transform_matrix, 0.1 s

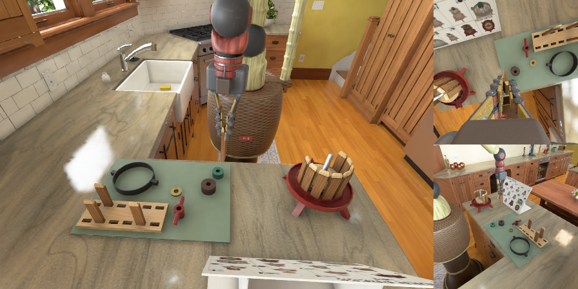R 524 -111 309, 1 -1 -100, -23 -97 1, 10. Base. Camera 1028 -127 653, -79 -1 -62, -2 100 1
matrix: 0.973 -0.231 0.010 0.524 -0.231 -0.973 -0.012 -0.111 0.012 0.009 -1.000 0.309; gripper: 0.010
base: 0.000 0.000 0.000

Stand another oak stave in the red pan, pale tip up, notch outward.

matrix: 1.000 0.020 0.004 0.508 0.020 -1.000 -0.003 -0.044 0.004 0.003 -1.000 0.310; gripper: 0.000
